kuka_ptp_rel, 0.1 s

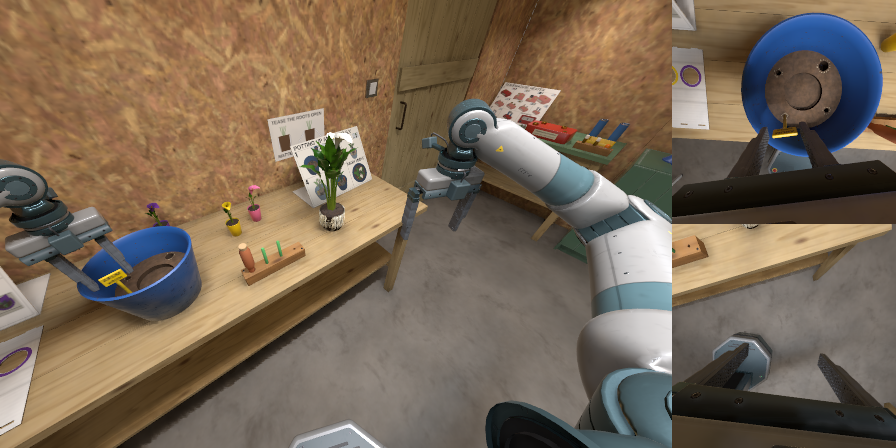R joints 70 59 -49 121 -86 115 -121, 490 -350 283, 0 0 -100, 0 -100 0, 128. L joints 94 65 -92 102 -88 91 -108, 575 438 220, 0 0 -100, 58 -81 0, 57. Torso joints 723. Base. Camera 137 -19 675, 73 -17 -67, -23 -97 0

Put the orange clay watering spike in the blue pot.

L: PTP_REL {A1 1.24, A2 -1.13, A3 0.80, A4 -0.75, A5 1.10, A6 2.13, A7 0.02}
